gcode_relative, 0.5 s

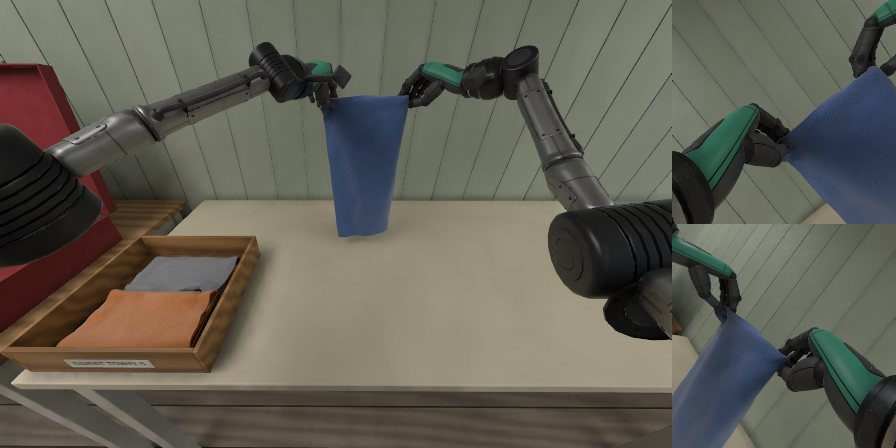R 781 -172 431, 55 45 -70, 54 45 71, 0, tips 18 48 120, 26 59 126, 3 59 125, -13 52 122, -27 55 110. L 781 17 433, 68 -23 -70, -67 21 -71, 0, tips 18 -45 122, 23 -55 126, 4 -51 124, -13 -48 122, -28 -49 109. Base. Head 0 25. Camera 159 0 494, 83 0 -55, 0 -100 0

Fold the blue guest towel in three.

G4 P0
